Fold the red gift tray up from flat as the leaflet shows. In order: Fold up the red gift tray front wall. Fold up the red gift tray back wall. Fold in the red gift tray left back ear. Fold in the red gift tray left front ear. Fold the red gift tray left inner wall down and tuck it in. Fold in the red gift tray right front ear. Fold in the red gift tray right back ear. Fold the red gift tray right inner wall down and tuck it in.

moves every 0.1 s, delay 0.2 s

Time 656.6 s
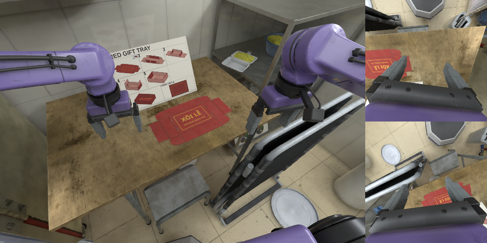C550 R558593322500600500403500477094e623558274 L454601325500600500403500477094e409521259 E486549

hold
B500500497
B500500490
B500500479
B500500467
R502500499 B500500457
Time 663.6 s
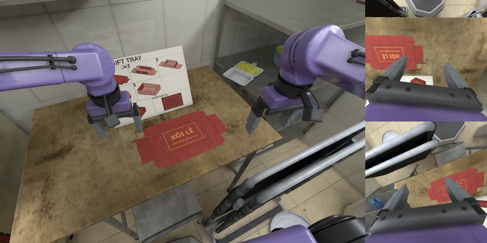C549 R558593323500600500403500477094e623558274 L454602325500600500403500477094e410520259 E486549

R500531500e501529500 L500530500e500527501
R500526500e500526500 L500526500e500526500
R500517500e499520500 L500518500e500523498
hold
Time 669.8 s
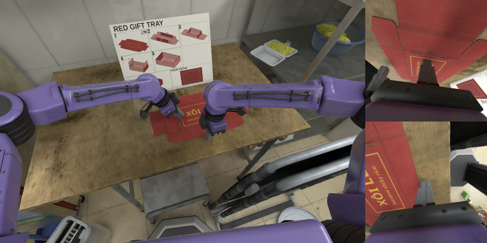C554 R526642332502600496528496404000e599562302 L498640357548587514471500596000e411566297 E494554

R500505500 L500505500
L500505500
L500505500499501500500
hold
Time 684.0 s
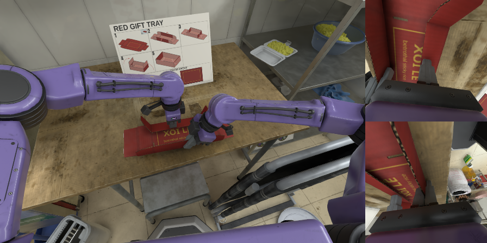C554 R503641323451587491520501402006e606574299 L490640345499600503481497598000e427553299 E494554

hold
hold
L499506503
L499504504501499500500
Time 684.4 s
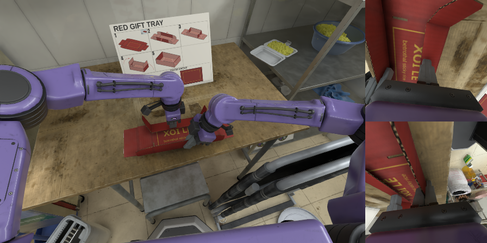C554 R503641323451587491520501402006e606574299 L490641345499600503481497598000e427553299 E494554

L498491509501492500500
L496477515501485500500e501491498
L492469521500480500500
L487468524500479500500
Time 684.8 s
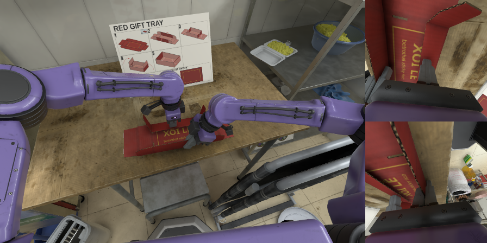C554 R503641323451587490520501402006e606574299 L489639346499600504476496597000e427553298 E494554

L475475527500479500500
L463484529500479500500
L452496526500478499500
R500501500 L449508519500479499500e476505497
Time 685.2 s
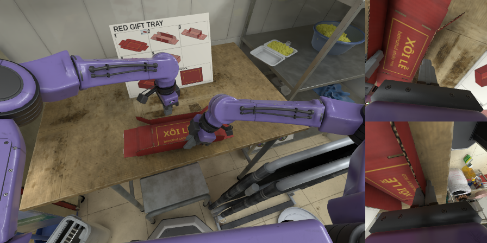C554 R503642323451587490520500402006e605574299 L483630355499600503452496588000e427549297 E494554

L453521510500479499500
L461530503499479500500
L472533497499478500500
L480530492500478500500
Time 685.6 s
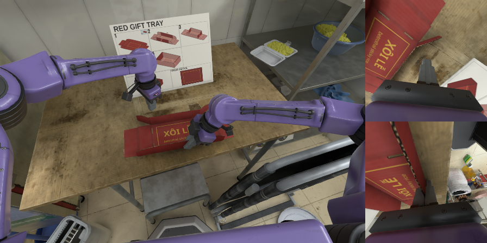C554 R503642323451587490520500402006e606574298 L467633361499600503431498573000e420550296 E494554

L481519481500479500500
L480508469500479500500e477485486
L486502459500479499500
L497500456499479499500
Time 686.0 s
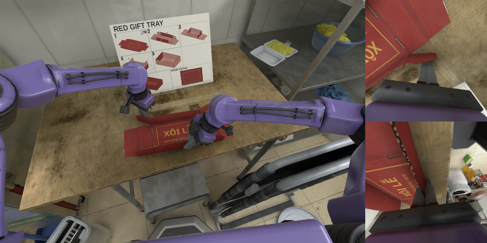C554 R503642323451587490520500402006e606574298 L459642357499600502415498552000e416551295 E494554

L513500460499479499500
L526500467499479500500
L536500480499479500500e525487503
L540500494499478500500e531495508
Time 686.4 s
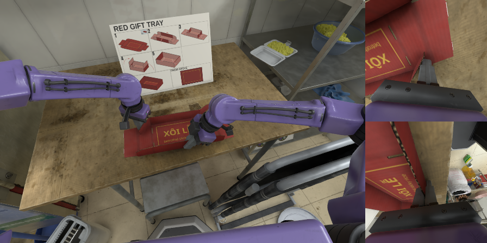C554 R503641323451587490520500402006e606574298 L459642343500600502404499528000e411543290 E494554

L541501509498479499500
L532500521499479499500
L519500520500479499500
L509498509500480499500
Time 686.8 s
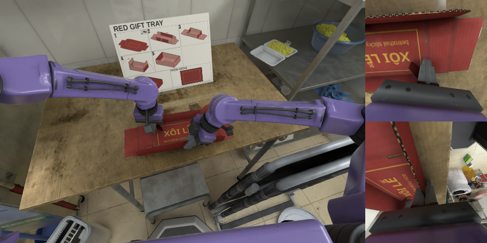C554 R503641323451587490519500402006e606574298 L471642341499600500400499502000e420540292 E494554

L503488490500486499500
L502476474
L502465462e488465476
L502462455e486464472
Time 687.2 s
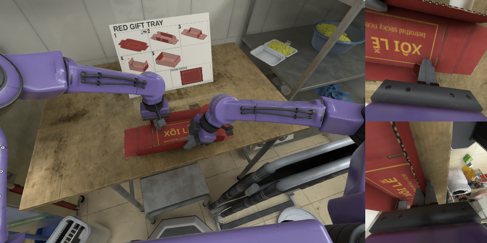C554 R503641323451587490520500402006e606574298 L475640342500600500402500481000e427540293 E494554

L502467447e485465469
L500476440e487467467
L499490436e490473470
L496504439e494480476
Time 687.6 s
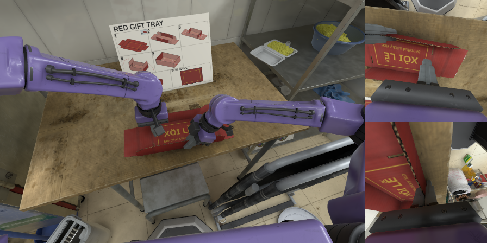C554 R503642323451587490520500402006e606575298 L476628327500600501402501480000e423528284 E494554

L493522453e500491490
L490534469e505501503
L483539486499500500500e504509511
L476537499e498512513
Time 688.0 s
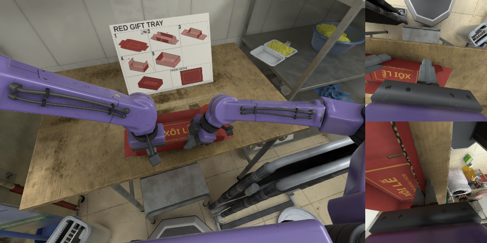C554 R503642323451587491520501402006e606575299 L474631308500600500402500480000e420520275 E494554

L472525513e488514510
L473512524e482513507
L479503533e483514507
L488500538e490514510
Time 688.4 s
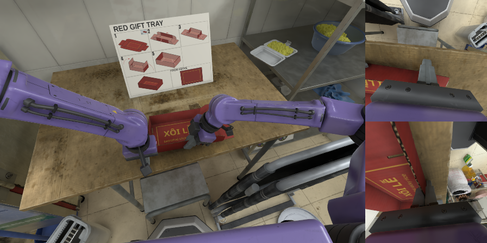C554 R503642323451587490520500402006e606574298 L467642308500600500402500480000e420523279 E494554

L501500538e501515514
L513500536e510514516
L524500528e519512516
L532500519e524509514
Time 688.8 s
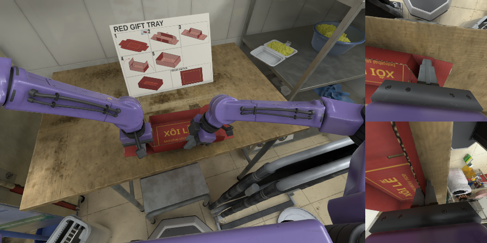C554 R503642323451587491519500402006e606575298 L464643320500600499402500480000e416529282 E494554

L535500505e526504510
L534499495e524500505
L523500492
L512500495
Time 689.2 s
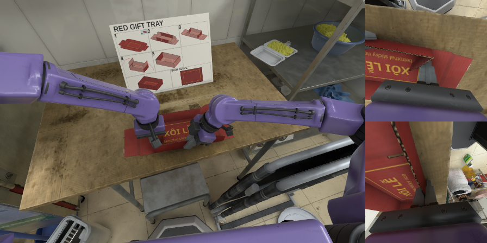C554 R503642323451587491519500402006e606575298 L474642326500600499402500480000e423532287 E494554

hold
hold
hold
L497483513
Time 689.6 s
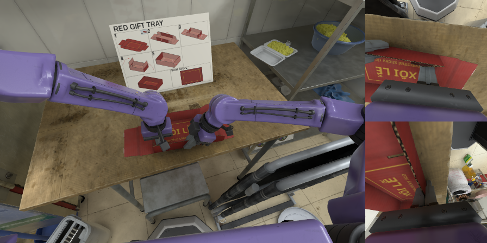C554 R503642323451587491520500402006e606574298 L478642324500600500402500480000e428531288 E494554

L493466523500500500510
L484454524501500498508e474490487
L473456514501500495509
L458470504502500491500
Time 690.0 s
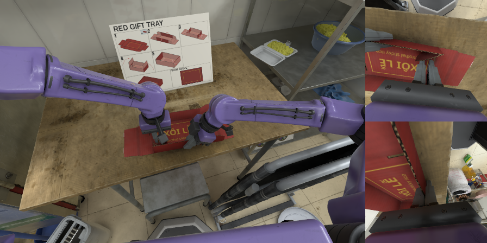C554 R503642323451587491520500402006e606574298 L477635329500600500402500480007e426531287 E494554

L447484498502500488512
L442495494503500486500e428514465
L441501492503500485507e427524461
L442508490503500485500e430533457
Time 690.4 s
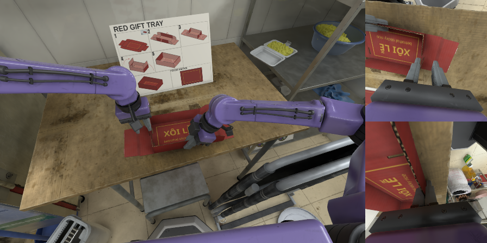C554 R503642323451587490520500402006e606575298 L462625331512599503403512480031e409528279 E494554

L443515489503500484508
L444520489503500484500
L447522489503500485500
R500497500499500504500 L462525492501500490500
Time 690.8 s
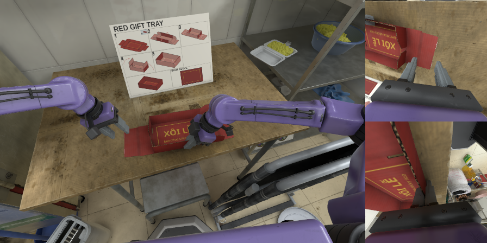C554 R503642323451587490520500402006e606574298 L442628328531595507407531481046e384538264 E494554

R501492500498500508500 L479526495
R503484501497500514500 L496521499
R505481501497500516500 L508513501500500500500
R504485501497500513500 L522506504e507497516
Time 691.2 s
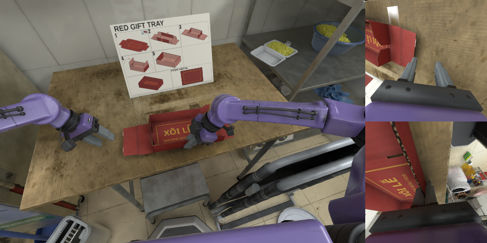C554 R503640323446584489520500402006e608575297 L430637325542590508411543482046e372552253 E494554

R501493500499500506500 L532502506e512492522
R499502500500500498500 L532497507e514490522
R498510500501500492500 L527492506e512490516
R497514499502500489500 L524489505
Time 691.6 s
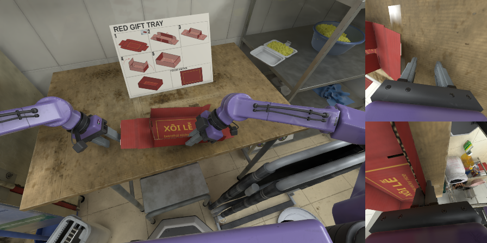C554 R504636323436576488520501402006e612577292 L437639327542591508411542482046e374551258 E494554

R495514499503500489500 L528487505
R496512499502500491500 L533486505501500498500
R498509500502500493500 L536483507501500496500
R499505500501500496500e495501504 L539484507501500494500e508495509
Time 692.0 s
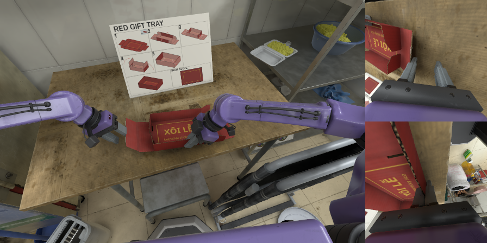C554 R503640323447584490519500402006e609575296 L446635328542590508411543482046e379547263 E494554

L539487508501500493500e510500515
L536494507501500495500
L532500507
L527504506
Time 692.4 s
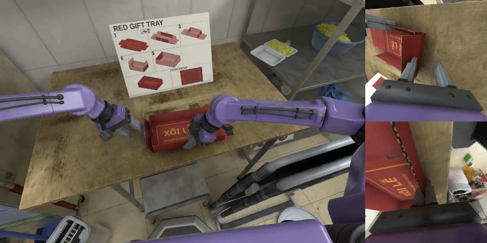C554 R503641323450586491519501402006e606574298 L459630331548587509414548483046e383545268 E494554

L523505505
L520504504
L517504504
L512504503
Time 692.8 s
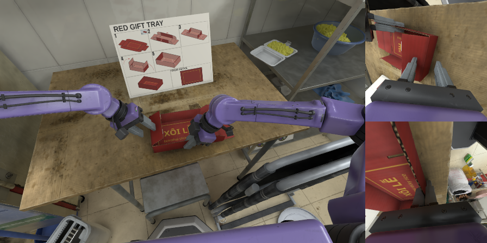C554 R503642323450586491519501402006e606574298 L469631333548587510415549483046e389544275 E494554

hold
hold
L500500500
hold
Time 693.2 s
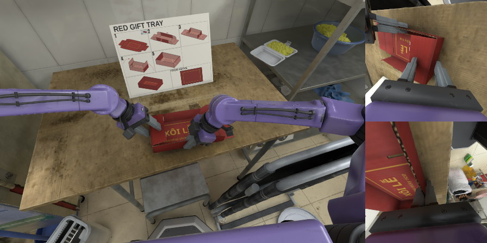C554 R503642323450586491519501402006e606574298 L473632334549587510415550483046e392543278 E494554

hold
L501502500499500504500
L501505500498500508500
L502507500498500511500
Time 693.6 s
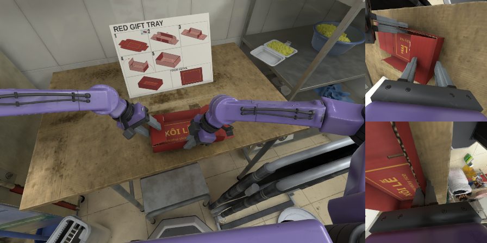C554 R503642323450586491519501402006e606574298 L473632334549587510415550483046e392543278 E494554

L501508500498500512500
L500508500498500513496
L499508501497500512500e525490510
L498508500497500512495e523493509
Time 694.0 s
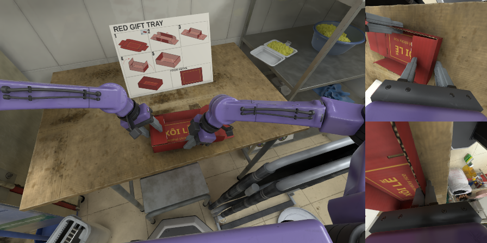C554 R503642323450586491519501402006e606574298 L473634333537592508409538482046e399539281 E494554

L498508500498500510500
L497508500499500508500
L497508500499500506495
L497508500499500505500
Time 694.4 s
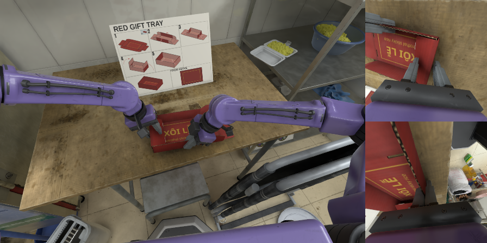C554 R503642323450586491519501402006e606574298 L473637333525597505405525481038e408536284 E494554

L497508499499500505500
L497508499499500505494
L497508499499500505500
L497507500499500505494
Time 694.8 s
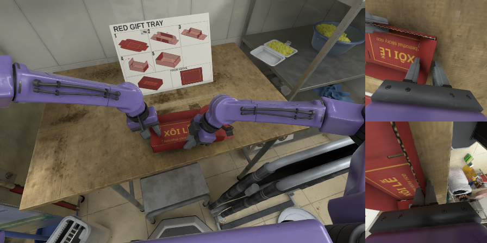C554 R503642323450586491519501402006e606574298 L472639333519598504404519481028e412535285 E494554

L496505500498500506500
L496503500498500506478
L496502499498500507500
L495502499498500509500
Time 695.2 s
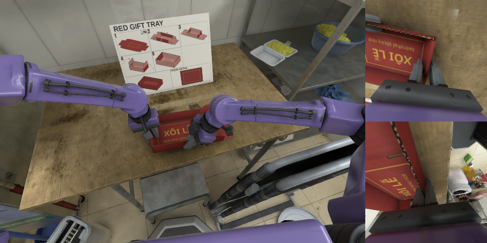C554 R502642323450586491519501402006e606574298 L471641333512599502403513481017e416534287 E494554

L494502499498500513500
L493502499497500517500
L491503498496500520500
L491503498495500521500e538501506
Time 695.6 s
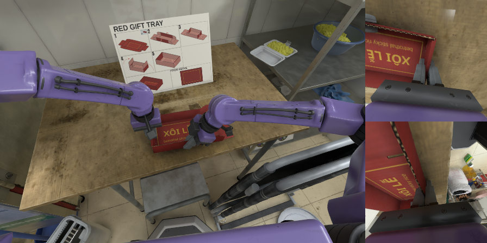C554 R502642323450586491519501402006e606574298 L470641333502600500402502480011e421533287 E494554

L491503499496500519500
L491503499497500516500
L492504499497500513500
L493503499499501507512
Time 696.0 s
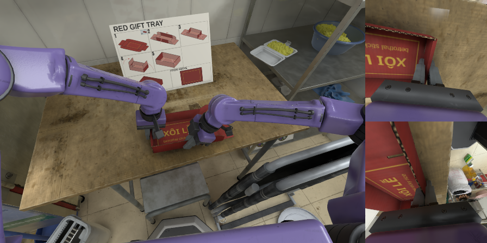C554 R502642323450586491519501402006e605574299 L468641333483598496403483480014e432532289 E494554

L496502500500501499500
L499501501502500491500
L506499501503500484500
L507498502504500481500
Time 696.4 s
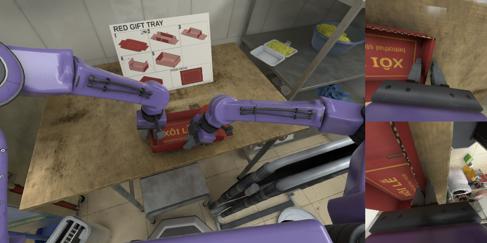C554 R502642323450586491520501402006e606574298 L467641332480598496404480481026e435532289 E494554

L507499501504500481500e460504495
L505499501504500483494
L504500501503500488500
L503499501502500493500
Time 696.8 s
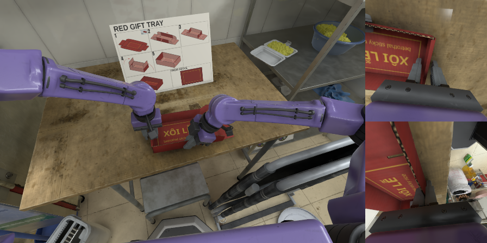C554 R503642323450586491520501402006e606574298 L470641333502600500402502481026e424532288 E494554

hold
L501500500500500499500
hold
L499500500500500500480
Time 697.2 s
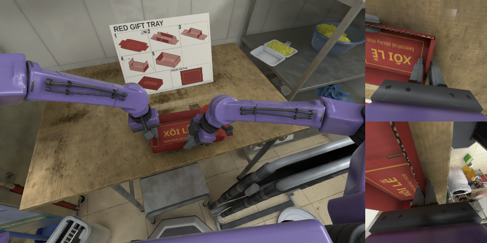C554 R502642323450586491520501402006e606574298 L470641333511599503403511481020e417534287 E494554

hold
hold
hold
L500500500499500501500
L498500500498500506500
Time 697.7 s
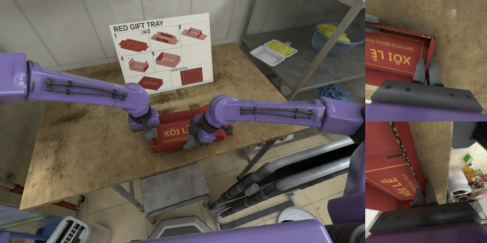C554 R502642323451586491520501402006e606574298 L470641333510599502402510481011e417534287 E494554

L496501500498500511500
L495501500497500513500
L496501500498500512500
hold
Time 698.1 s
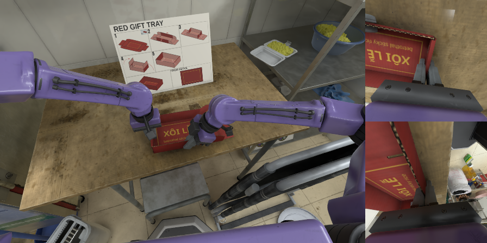C554 R502642323450586491520501402006e606574298 L470641333503600501402503480010e421533287 E494554

L497501500
hold
L498501500500500502500
hold
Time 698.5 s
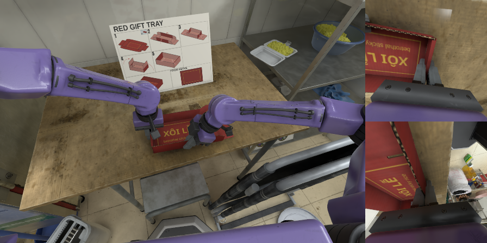C554 R502642323450586491520501402006e606574298 L469641333494600499402494480010e427532288 E494554

hold
R500500500500500500500 L498501500
hold
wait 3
R500500500
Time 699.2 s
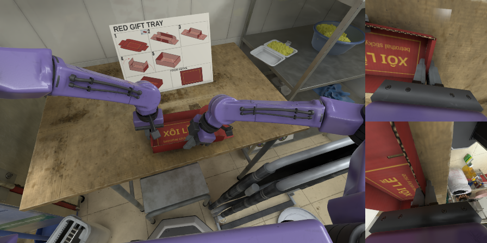C554 R502642323450586491520501402006e606574298 L469641333493600499402493480011e427532288 E494554

hold
hold
R500500500500500500512
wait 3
R501498500500501500500
R508488501498506498500
R516475503497513495500
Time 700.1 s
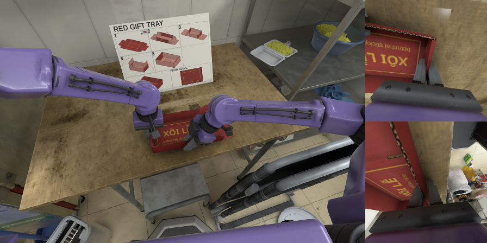C554 R502642323450586491520501402018e606574298 L469641333493600498402493480011e427532288 E494554

R523465503496518494500
R527464502495521493500
R531472495495521493500
R534482487495521493500e523491473
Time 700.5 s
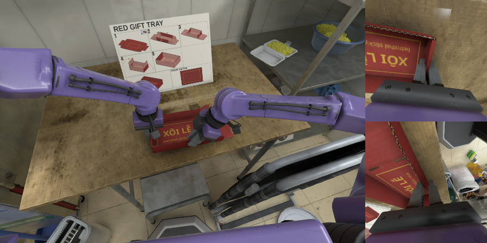C554 R508633323454589495504497400018e609570295 L469641333493600498402493480011e427532288 E494554

R537497482495521493500e525500470
R538510483495521493483
R535523489495521493500
R529532496495521493500
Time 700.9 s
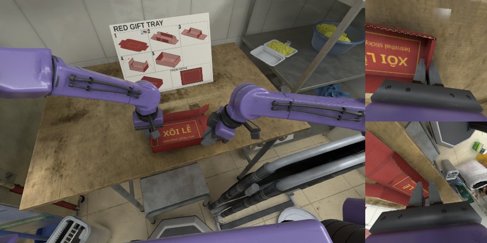C554 R520628319460592501478492403018e617565286 L469641333493600499402493480011e427532288 E494554

R523535502495521493500
R518533508495521493500
R514522519496521493500
R512511530496521493500
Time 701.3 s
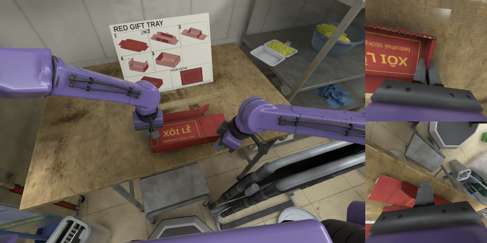C554 R530638318468595505453489412000e621568280 L469641333493600498402493480011e427532288 E494554

R505503538496521493500e480493525
R496500540496521493500e475491530
R483499535496520493500e465490537
R473499528496520493500
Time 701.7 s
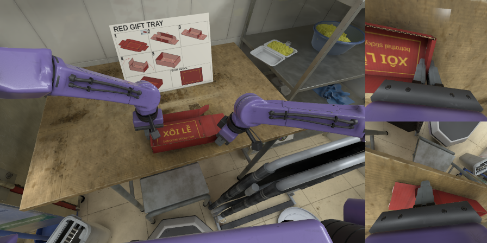C554 R533643328478597506432489428000e618567285 L469641333493600499402493480011e427532288 E494554

R465499515496521493500
R462500503496521493500
R465500489496521494500
R471500480496521494500e466487517
